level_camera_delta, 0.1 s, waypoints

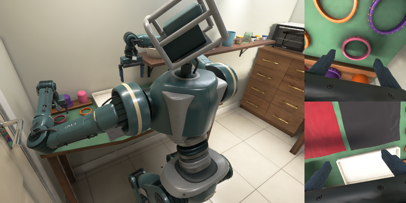R -104 408 864, 0 100 0, -87 0 -49, 110. L -519 586 747, -15 96 25, -86 0 -51, 84. Base. Camera 1374, 1 55 84, 100 -2 0

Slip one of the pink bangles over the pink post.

L501519501501499499500 B499499500
